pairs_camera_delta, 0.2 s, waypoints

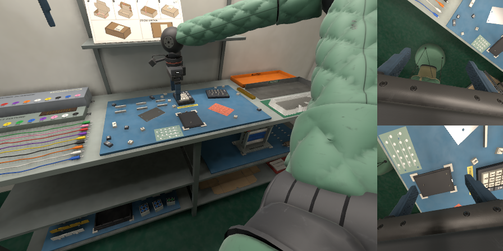R -59 -149 712, 0 80 60, -28 -57 77, 93. L -350 -208 315, 0 80 60, 77 -38 51, 110. Base. Camera 459, 0 -80 -60

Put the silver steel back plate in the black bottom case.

R: position x=-45 y=+19 z=+29 rotation rx=+0.2 ry=-8.4 rz=-5.7 | L: position x=+0 y=+0 z=+0 rotation rx=-0.3 ry=+0.0 rz=-0.1 | base forward=-1 left=+0 turn_left=+0.0
